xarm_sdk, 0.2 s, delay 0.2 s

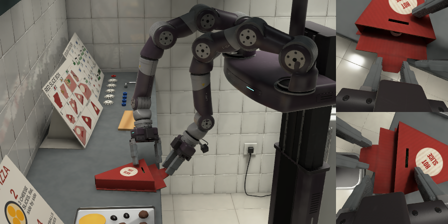R 471 -92 948, 8 57 -82, 97 16 21, 89. L 408 -37 935, 60 -4 -80, -8 -100 -1, 39. Base. Camera 917 1355 1824, -31 -86 -41, -94 34 0
right.set_servo_cartesian([471.4, -92.0, 948.5, 165.8, -32.5, 107.1])
right.set_gripper_position(809)
left.set_servo_cartesian([408.4, -37.5, 934.7, -179.6, -37.2, -4.8])
left.set_gripper_position(354)
base.move(0.0, 0.0, 0.0)

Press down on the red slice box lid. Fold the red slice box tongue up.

right.set_servo_cartesian([470.4, -91.4, 943.7, 167.5, -32.5, 106.0])
right.set_gripper_position(812)
left.set_servo_cartesian([437.1, -39.4, 967.8, -179.9, -23.5, -4.7])
left.set_gripper_position(298)
base.move(0.0, -0.1, 0.0)
